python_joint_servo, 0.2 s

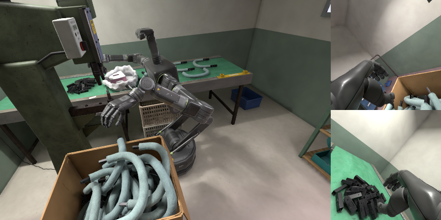R joints 67 85 -47 91 29 -52 62, 567 -661 972, 44 -37 -82, 63 -53 57, 47, tips 15 16 124, 21 77 125, 4 78 125, -12 78 122, -28 81 109. L joints 126 102 -82 124 53 -69 47, 446 517 1080, 52 24 -82, -74 -35 -57, 47, tips 15 -16 124, 21 -78 125, 4 -78 125, -12 -78 122, -27 -81 109. Torso joints 171. Base. Camera 390 1094 1494, -26 -78 -57, -93 36 -7
right.servo_j([1.166, 1.480, -0.829, 1.587, 0.499, -0.907, 1.089])
right.gripper.move(0.047)
right.move_thumb(0.015, 0.016, 0.124)
right.move_index(0.021, 0.077, 0.125)
right.move_middle(0.004, 0.078, 0.125)
right.move_ring(-0.012, 0.078, 0.122)
right.move_little(-0.028, 0.081, 0.109)
left.servo_j([2.201, 1.773, -1.433, 2.166, 0.924, -1.202, 0.813])
left.gripper.move(0.047)
left.move_thumb(0.015, -0.016, 0.124)
left.move_index(0.021, -0.078, 0.125)
left.move_middle(0.004, -0.078, 0.125)
left.move_ring(-0.012, -0.078, 0.122)
left.move_little(-0.027, -0.081, 0.109)
torso.move(0.171)
base.move(0.000, 0.000, 0.000)

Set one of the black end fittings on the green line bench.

right.servo_j([1.166, 1.481, -0.829, 1.591, 0.498, -0.909, 1.091])
right.gripper.move(0.046)
right.move_index(0.021, 0.078, 0.125)
right.move_middle(0.004, 0.077, 0.125)
left.servo_j([2.202, 1.776, -1.433, 2.165, 0.926, -1.200, 0.811])
left.gripper.move(0.046)
left.move_index(0.021, -0.078, 0.126)
base.move(0.005, -0.010, 0.004)
